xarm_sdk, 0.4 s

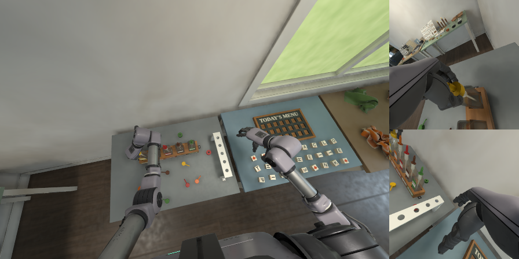R 351 -330 1092, 0 0 -100, 91 42 0, 96, tips 15 -12 123, 26 105 124, 5 106 125, -16 106 122, -40 102 103. L 454 312 955, 0 0 -100, 40 -92 0, 32, tips 15 -23 124, 22 -70 125, 5 -69 126, -11 -40 66, -27 -37 59. Base. Camera 215 -11 1789, 36 -7 -93, -20 -98 0
right.set_servo_cartesian([350.5, -330.0, 1091.7, -180.0, 0.0, 115.0])
right.set_gripper_position(850)
right.move_thumb(15.0, -12.1, 123.1)
right.move_index(25.9, 105.5, 124.4)
right.move_middle(5.0, 106.4, 125.3)
right.move_ring(-16.1, 106.2, 121.7)
right.move_little(-39.7, 102.0, 103.2)
left.set_servo_cartesian([454.3, 312.2, 954.6, -180.0, 0.1, 23.7])
left.set_gripper_position(279)
left.move_thumb(15.5, -22.9, 124.4)
left.move_index(22.5, -69.6, 125.4)
left.move_middle(5.0, -69.2, 125.6)
left.move_ring(-11.3, -40.3, 65.6)
left.move_little(-27.0, -37.3, 59.0)
base.move(0.0, 0.0, 0.0)

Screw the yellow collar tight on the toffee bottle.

right.set_servo_cartesian([350.3, -330.0, 1091.6, -180.0, 0.0, 114.9])
right.move_thumb(15.0, -12.0, 123.1)
right.move_index(25.9, 105.4, 124.4)
right.move_ring(-16.1, 106.2, 121.8)
left.set_servo_cartesian([454.3, 312.5, 953.6, -180.1, 0.0, -20.1])
left.set_gripper_position(136)
left.move_thumb(16.0, -44.6, 118.6)
left.move_index(21.5, -59.0, 122.9)
left.move_middle(5.0, -58.1, 121.8)
left.move_ring(-11.4, -40.4, 61.3)
left.move_little(-27.0, -37.3, 55.6)
base.move(-0.2, 0.0, 0.0)
